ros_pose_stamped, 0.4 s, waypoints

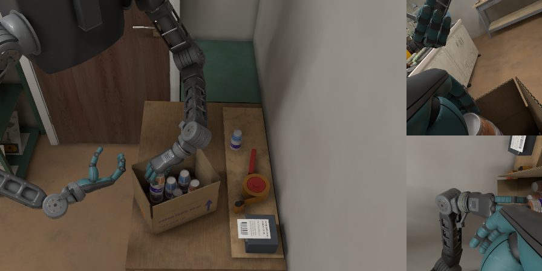R 299 -134 384, -41 79 45, 65 60 -47, 53, tips 15 13 124, 21 81 126, 4 81 125, -12 81 122. L 379 -12 230, -12 -9 -99, 31 94 -13, 36, tips 15 -21 124, 21 -72 125, 4 -73 125, -13 -67 122. Base. Camera 1010 -547 1398, -42 50 -76, 74 68 5
right_pose: {position: {x: 0.2993, y: -0.1338, z: 0.3841}, orientation: {x: -0.384, y: -0.359, z: -0.228, w: 0.819}}
right_gripper: {position: 0.0526}
right_thumb: {thumb_x: 0.0151, thumb_y: 0.0131, thumb_z: 0.1244}
right_index: {index_x: 0.0212, index_y: 0.0807, index_z: 0.1259}
right_middle: {middle_x: 0.0039, middle_y: 0.0806, middle_z: 0.1253}
right_ring: {ring_x: -0.0124, ring_y: 0.0812, ring_z: 0.1217}
left_pose: {position: {x: 0.3785, y: -0.0124, z: 0.2299}, orientation: {x: -0.162, y: -0.984, z: 0.056, w: 0.054}}
left_gripper: {position: 0.0364}
left_thumb: {thumb_x: 0.0148, thumb_y: -0.0209, thumb_z: 0.1244}
left_index: {index_x: 0.0209, index_y: -0.0716, index_z: 0.1254}
left_middle: {middle_x: 0.0039, middle_y: -0.0730, middle_z: 0.1253}
left_ring: {ring_x: -0.0128, ring_y: -0.0673, ring_z: 0.1216}
base: {forward: 0.0000, left: 0.0000, turn_left: 0.000}

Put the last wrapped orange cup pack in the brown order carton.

right_pose: {position: {x: 0.2992, y: -0.1338, z: 0.3841}, orientation: {x: -0.384, y: -0.359, z: -0.228, w: 0.819}}
right_gripper: {position: 0.0528}
right_thumb: {thumb_x: 0.0149, thumb_y: 0.0134, thumb_z: 0.1244}
right_index: {index_x: 0.0212, index_y: 0.0802, index_z: 0.1251}
right_middle: {middle_x: 0.0039, middle_y: 0.0804, middle_z: 0.1252}
right_ring: {ring_x: -0.0124, ring_y: 0.0816, ring_z: 0.1217}
left_pose: {position: {x: 0.3775, y: -0.0125, z: 0.1140}, orientation: {x: -0.162, y: -0.984, z: 0.056, w: 0.052}}
left_gripper: {position: 0.0212}
left_thumb: {thumb_x: 0.0158, thumb_y: -0.0319, thumb_z: 0.1224}
left_index: {index_x: 0.0209, index_y: -0.0666, index_z: 0.1244}
left_middle: {middle_x: 0.0049, middle_y: -0.0681, middle_z: 0.1243}
left_ring: {ring_x: -0.0128, ring_y: -0.0672, ring_z: 0.1216}
base: {forward: 0.0001, left: 0.0002, turn_left: 0.000}
